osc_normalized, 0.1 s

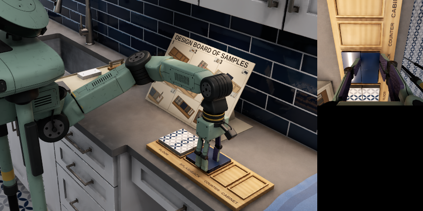R 532 -449 962, 0 0 -100, -100 0 0, 49. Base. Camera -259 -1144 1681, 57 68 -46, 77 -63 3

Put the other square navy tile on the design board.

[0.000, 0.000, 0.000, 0.000, 0.000, 0.000, -0.08, 0.000, 0.000, 0.000]
